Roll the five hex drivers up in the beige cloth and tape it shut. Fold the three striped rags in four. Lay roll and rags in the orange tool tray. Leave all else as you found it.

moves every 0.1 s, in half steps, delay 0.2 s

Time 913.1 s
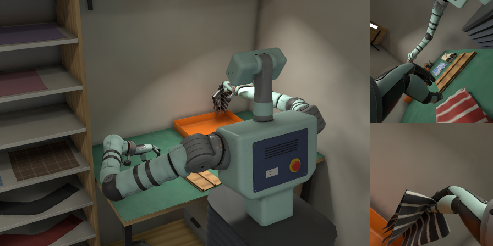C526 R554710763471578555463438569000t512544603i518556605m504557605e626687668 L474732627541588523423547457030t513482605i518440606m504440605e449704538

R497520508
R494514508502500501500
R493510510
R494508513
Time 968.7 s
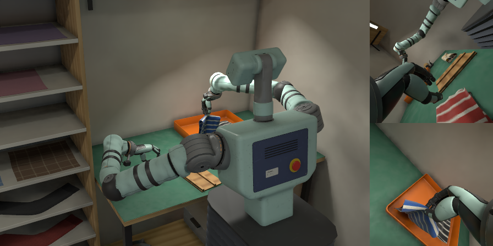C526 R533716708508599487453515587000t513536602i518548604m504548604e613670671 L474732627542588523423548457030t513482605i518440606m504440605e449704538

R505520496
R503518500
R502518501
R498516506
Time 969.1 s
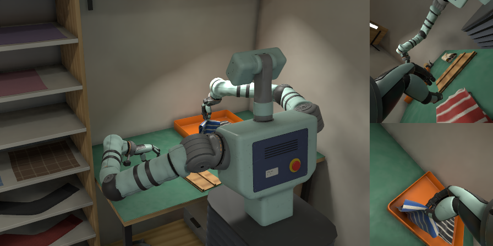C526 R533722708508599487453515587000t513536602i518548604m504548604e613672671 L474732627542588523423548457030t513482605i518440606m504440605e449704538

R495514511502500501500
R492512514503500502500
R494512515
R494512515503500502500
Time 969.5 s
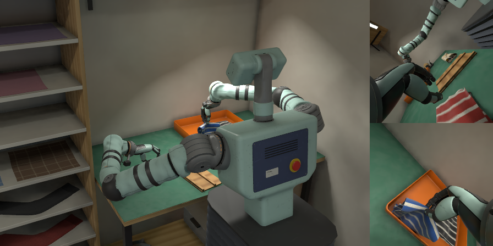C526 R532726710507599487453515587000t513536602i518548604m504548604e611675670 L474732627541588523423548457030t513482605i518440606m504440605e449704538

R494512513
R496508509
R498504506502500501500
R500500503
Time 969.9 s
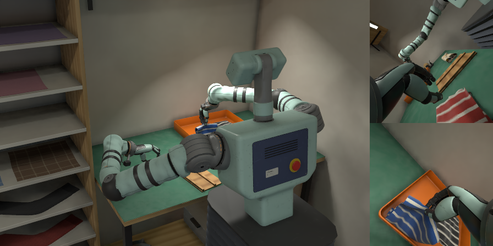C526 R530730713506599489453513587000t513536602i518548604m504548604e608677670 L474732627541588523423548457030t513482605i518440606m504440605e449704538

R503496500502500501500
hold
hold
R501498498
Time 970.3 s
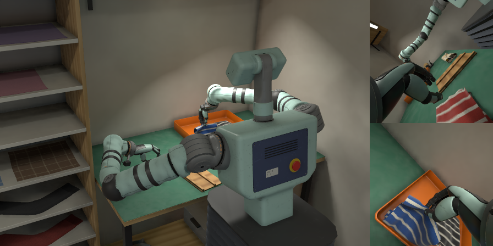C526 R530730714506599490453512587000t513536602i518548604m504548604e608677670 L474732627542588523423548457030t513482605i518440606m504440605e449704538

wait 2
R502500501
R499504504502500501500
R496510509503500502500
R494514515503500502500
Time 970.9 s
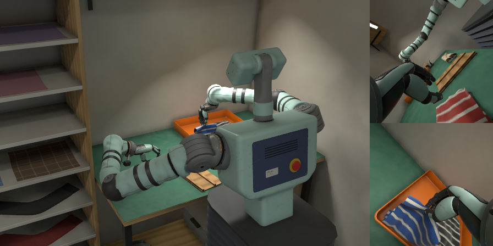C526 R530731714506599490453512587000t513536602i518548604m504548604e607678670 L474732627542588523423548457030t513482605i518440606m504440605e449704538

R491516516505500503500
R491518516505500503500
R492518514506500502500
R492516514506500502500
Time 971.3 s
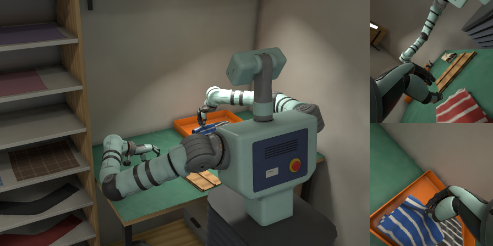C526 R528734718504600492453509588000t513536602i518548604m504548604e605680669 L474732627541588523423548457030t513482605i518440606m504440605e449704538

R494516515507500505500
R495514514508500506500
R494514513507500505500
R495514511507500505500
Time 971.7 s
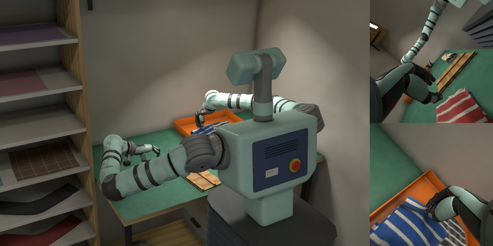C526 R526739722502600496453505588000t513536602i518548604m504548604e601682668 L474732627542588523423548457030t513482605i518440606m504440605e449704538

R495514511509500504500
R495514511509500504500
R496512509508500503500
R499510509507500505500
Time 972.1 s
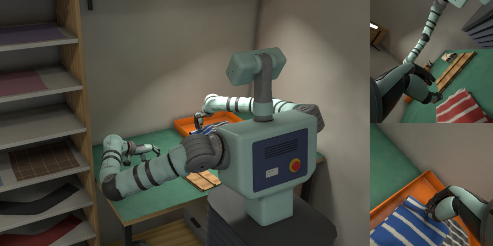C526 R524742725499600501453498588000t513536602i518548604m504548604e599685666 L474732627541588523423548457030t513482605i518440606m504440605e449704538

R497510508507500505500
R498508506508500503500
R499508504508500503500
R499508504507500505500
